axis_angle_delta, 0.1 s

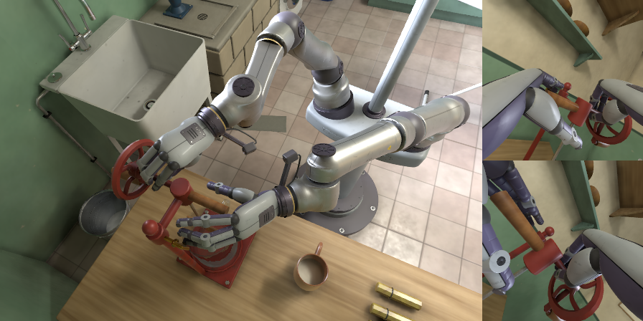R 771 -278 1259, 66 -41 -63, 72 10 69, 0, tips 17 38 137, 22 52 137, 5 57 137, -12 58 133. L 758 -181 1240, 33 -93 -15, -87 -24 -44, 106, tips 17 12 136, 28 -115 137, 5 -116 138, -18 -115 134. Camera 862 36 1766, -38 -33 -86, -55 83 -8

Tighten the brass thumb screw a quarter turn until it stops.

right position: -0.3 0.1 1.1; rotation: 0.02 -0.99 -0.17 0.6; gripper: 0.0; thumb: 0.3 3.0 -1.2; index: -0.1 -1.4 -0.7; middle: 0.0 -0.5 -0.3; ring: 0.0 -0.2 -0.1
left position: 0.4 0.2 -0.4; rotation: -0.32 0.94 -0.14 0.3; thumb: 0.0 0.0 0.0; middle: 0.0 0.0 0.0; ring: 0.0 -0.1 0.0
